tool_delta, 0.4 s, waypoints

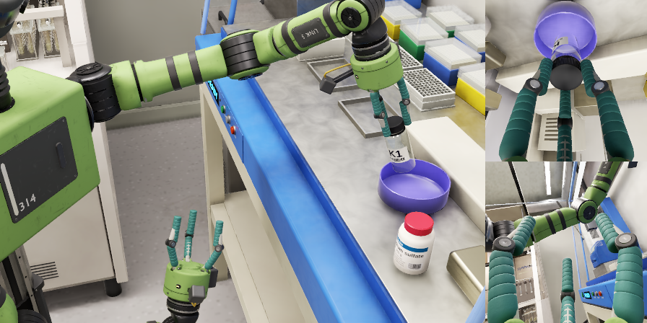R -96 720 847, 18 -87 47, 94 1 -33, 76. L 269 576 949, 34 94 -5, -35 18 92, 38. Camera 742, -1 57 82, 100 1 0

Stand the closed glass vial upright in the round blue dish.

R500500500500500500500 L498499529491513500462
